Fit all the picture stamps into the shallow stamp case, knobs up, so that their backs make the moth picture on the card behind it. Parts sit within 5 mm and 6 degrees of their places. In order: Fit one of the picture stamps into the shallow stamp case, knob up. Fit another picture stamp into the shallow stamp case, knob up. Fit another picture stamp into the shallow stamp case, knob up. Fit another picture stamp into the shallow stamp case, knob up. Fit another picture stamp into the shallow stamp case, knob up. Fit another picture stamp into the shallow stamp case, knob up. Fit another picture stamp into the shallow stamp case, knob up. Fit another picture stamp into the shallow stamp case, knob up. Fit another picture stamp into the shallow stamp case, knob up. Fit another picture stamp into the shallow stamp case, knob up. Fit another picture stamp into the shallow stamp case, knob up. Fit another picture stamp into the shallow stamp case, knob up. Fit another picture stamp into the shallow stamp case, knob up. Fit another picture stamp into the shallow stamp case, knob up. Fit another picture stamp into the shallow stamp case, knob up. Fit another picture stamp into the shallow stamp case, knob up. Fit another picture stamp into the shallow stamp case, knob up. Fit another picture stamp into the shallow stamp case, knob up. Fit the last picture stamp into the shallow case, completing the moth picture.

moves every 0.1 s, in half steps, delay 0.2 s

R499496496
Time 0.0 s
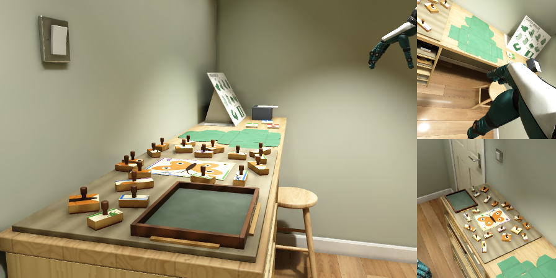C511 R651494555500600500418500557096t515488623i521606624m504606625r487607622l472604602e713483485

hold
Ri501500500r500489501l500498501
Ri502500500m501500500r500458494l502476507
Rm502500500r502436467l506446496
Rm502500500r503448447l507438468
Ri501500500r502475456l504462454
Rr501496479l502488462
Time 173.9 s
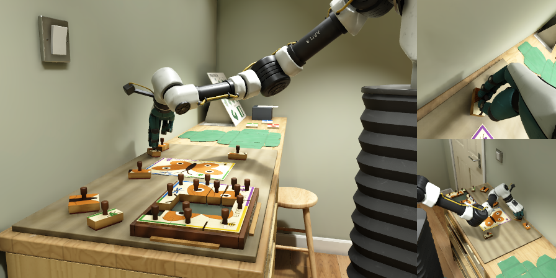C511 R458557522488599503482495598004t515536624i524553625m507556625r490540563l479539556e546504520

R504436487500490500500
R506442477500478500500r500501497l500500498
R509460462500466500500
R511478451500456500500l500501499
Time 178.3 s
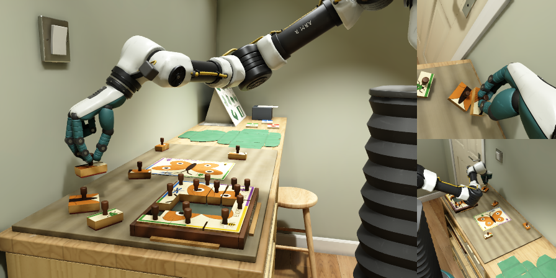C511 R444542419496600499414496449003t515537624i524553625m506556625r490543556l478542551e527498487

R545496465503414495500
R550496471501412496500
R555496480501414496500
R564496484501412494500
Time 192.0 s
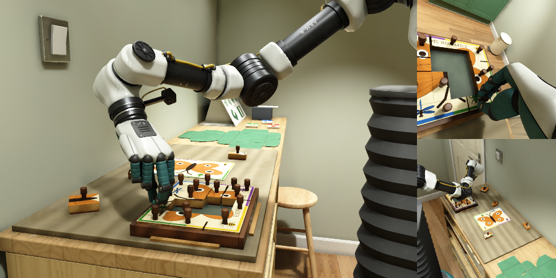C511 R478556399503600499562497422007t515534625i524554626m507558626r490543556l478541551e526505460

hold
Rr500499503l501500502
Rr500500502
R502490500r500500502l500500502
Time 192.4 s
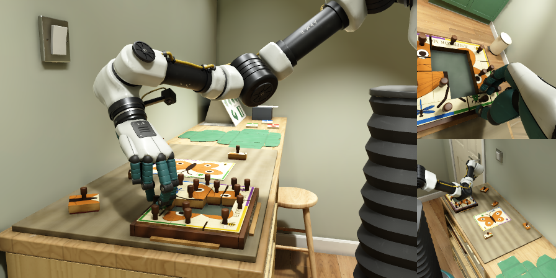C511 R478556399503600499562497422028t515526625i523568626m507568626r490541562l478540556e526505460

R502480500r500500502l500500502
R502468502r500500502
R500462502500502500500
R493466505500508500500l501500501
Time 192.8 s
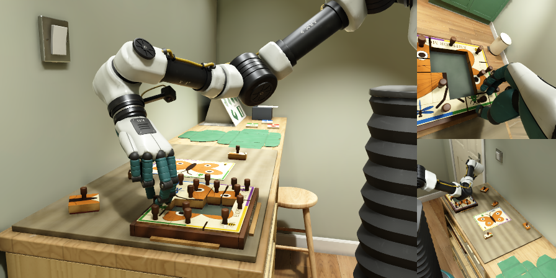C511 R478554399503600499562497422027t515526625i523568626m507568626r490540565l478540558e525505460

R479476510502518500500
R460486517502532502500l500499501
R447492524500542502500
R432496531500552502500
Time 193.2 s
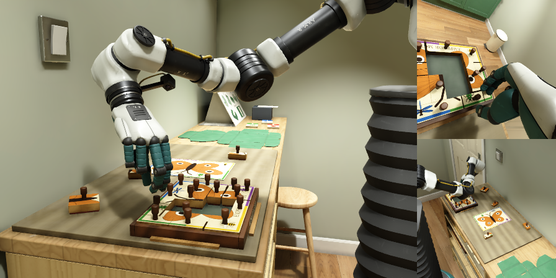C511 R476549400503600499558498418027t515526625i523568626m507568626r490540566l479540559e524503463

R427496532500558502500
R423496532502560502500
R425496532503560504500
R427498532503558504500
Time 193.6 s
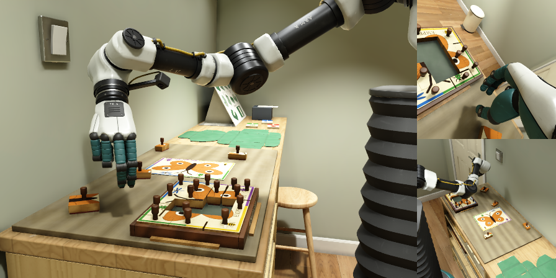C511 R463548406502600499528499404027t515526625i523568626m507568626r490540566l478539560e522499467

R432500531501556504500
R444506525500546502500
R459512518500534502500
R475514509500520502500
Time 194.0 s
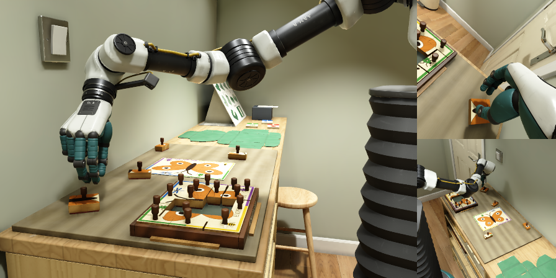C511 R448549412501600500488500401027t515526625i523568626m507568626r490540566l478539560e520497469

R489510504500510502500
R498504502500504502500
hold
hold
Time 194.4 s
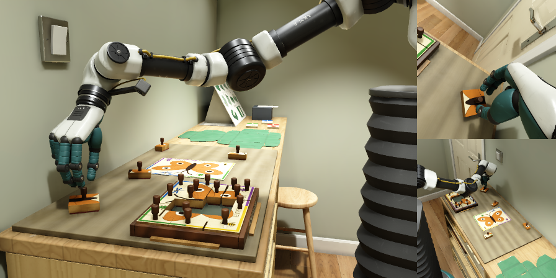C511 R441552414501600500472500404027t515526625i523568626m507568626r490540566l478539560e520497466

hold
R504506499t500506500i500493500m500494500
R502518498
R502522498t500506500i500493500m500494500
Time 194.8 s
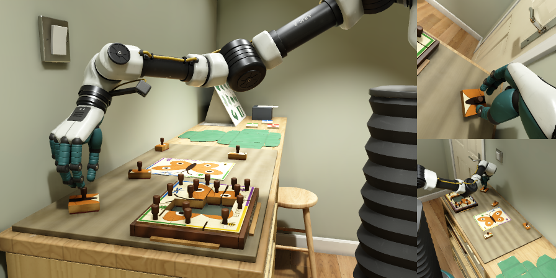C511 R441552414500600500471500404026t515526625i523568626m507568626r490540566l478539560e520497467

R502518500t500506499i500493499m500494499
R504508501t500505500i500493500m500494500
Rt500505500i500494500m500494500
Rt500499500i500498500m500495500
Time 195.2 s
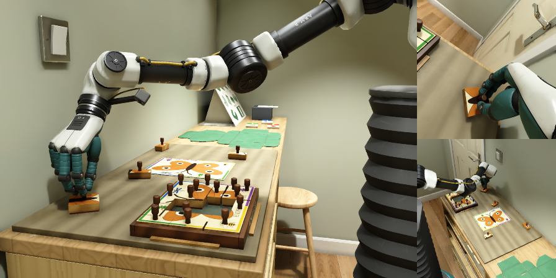C511 R441557414500600500471500404010t515534624i523558626m507560625r490540566l478539560e520498464

R504496501t500502499i500497499m500499499
Rt501507497i500496498m499498498r500500499l501500499
Rt501513496i499494498m499497498r500500497l501500497
Rt501514496m499495498
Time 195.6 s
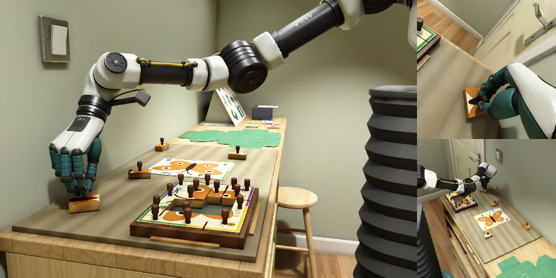C511 R441557414500600500471500404006t515534625i524555626m507556626r490540566l478539560e521498464

R504492499t501508498i499496499m500497499r500500497l501500497
R504482499m500496498r500500497l501501497
R504468501i499495498r500500497
R504452501r500500497l500500498
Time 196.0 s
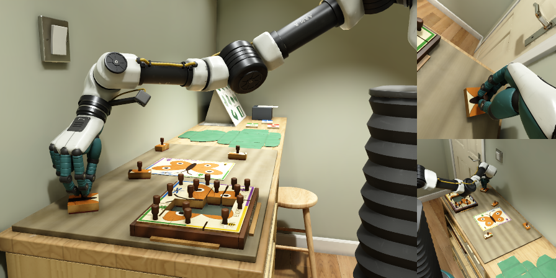C511 R441557414500600500471500404003t515537624i524554626m506556625r490540563l479539557e521498464

R508438501500502500500r500500497l500500498
R521436494500506500500
R540444487500510500500
R567464478498516500500t501508498r500501498l500501498
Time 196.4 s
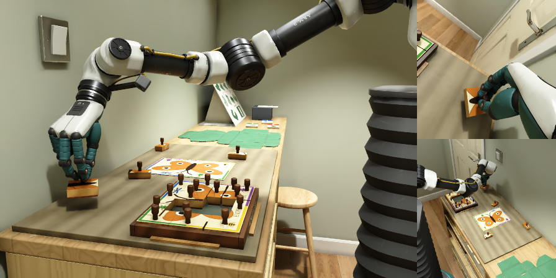C511 R441548414500600500470500405003t515537624i524554625m506556625r490540559l479539553e520497468

R590480471498522500500
R610494470498526500500t501510497i498495498m500495498
R623496471498528500500t501511496i498494498r499501499l500501499
R628496477498530500500
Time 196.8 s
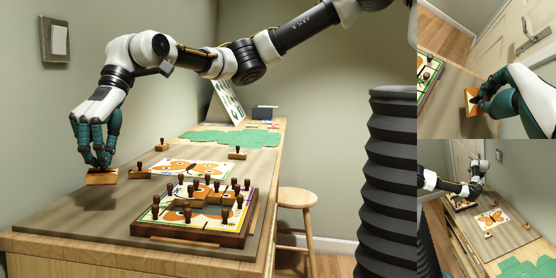C511 R452542411499600500461500408003t515537624i524554625m506556625r491541557l479540552e523495483

R629496481496530499500r499501499
R630498488496532499500r500502499l500501500
R627498495496530499500
R618498503498528498500
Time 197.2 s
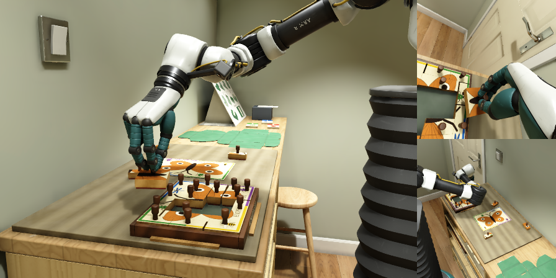C511 R476542406498600499444498417003t515538624i524554626m506556625r490541556l478541551e528490498

R603498506498524498500
R578502506500520498500
R556510504500514498500
R529524501
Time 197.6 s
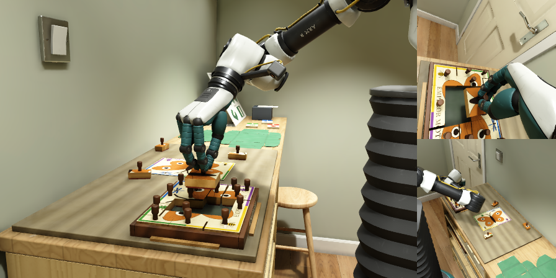C511 R501542407498600497428496431003t515537624i524554626m506556625r490543556l478542551e536495504

R512534498500502500500
R502536498
R501526496
hold
